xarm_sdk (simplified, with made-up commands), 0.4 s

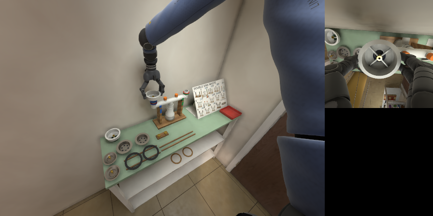R 805 -36 322, 0 0 -100, 37 -93 0, 98, tips 0 -62 177, 15 58 178, -15 58 178. Base. Head -8 38. Camera 143 -15 718, 78 -10 -62, -13 -99 0
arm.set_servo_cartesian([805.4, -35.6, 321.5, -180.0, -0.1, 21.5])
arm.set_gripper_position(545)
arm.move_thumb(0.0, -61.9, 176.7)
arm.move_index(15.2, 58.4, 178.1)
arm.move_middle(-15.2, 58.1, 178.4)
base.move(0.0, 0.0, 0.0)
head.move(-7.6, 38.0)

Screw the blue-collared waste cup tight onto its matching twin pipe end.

arm.set_servo_cartesian([807.6, -35.8, 321.0, -179.8, 0.5, -27.0])
arm.set_gripper_position(462)
arm.move_thumb(0.0, -52.1, 176.8)
arm.move_index(15.2, 48.9, 178.2)
arm.move_middle(-15.2, 50.5, 178.5)
base.move(-0.1, 0.0, 0.0)
head.move(-7.5, 38.0)
